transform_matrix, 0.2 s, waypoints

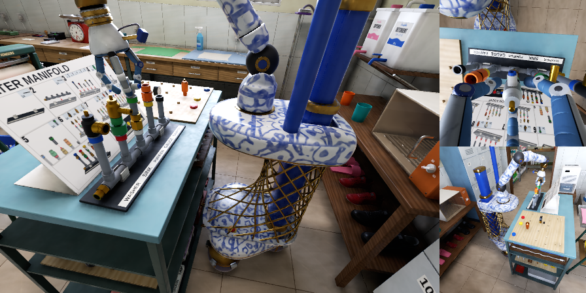R 417 262 1036, -19 -6 -98, 43 89 -14, 44, tips 0 -30 146, 26 15 146, -26 15 146. Base. Camera 99 754 1235, 9 -81 -58, -99 -16 6
matrix: -0.880 0.435 -0.191 0.417 0.452 0.890 -0.057 0.262 0.145 -0.136 -0.980 1.036; gripper: 0.044; thumb: 0.000 -0.030 0.146; index: 0.026 0.015 0.146; middle: -0.026 0.015 0.146
base: 0.000 0.000 0.000

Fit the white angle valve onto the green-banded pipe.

matrix: -0.880 0.435 -0.190 0.417 0.452 0.890 -0.057 0.262 0.144 -0.136 -0.980 1.036; gripper: 0.038; thumb: 0.000 -0.026 0.146; index: 0.023 0.013 0.146; middle: -0.023 0.013 0.146
